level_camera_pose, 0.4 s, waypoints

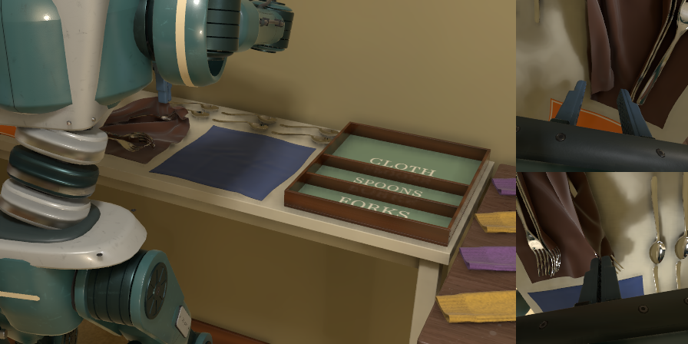R -195 638 1563, 1 100 0, 43 0 90, 2. L -339 655 1582, 11 97 22, -42 24 -88, 42. Base. Camera 719, 0 46 89, 100 -1 0
R451660641501600500543500590002 L415664646511597522458524412042 B500500500

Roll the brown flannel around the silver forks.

R451660641501600500543499590005 L416670645514595527459530414042
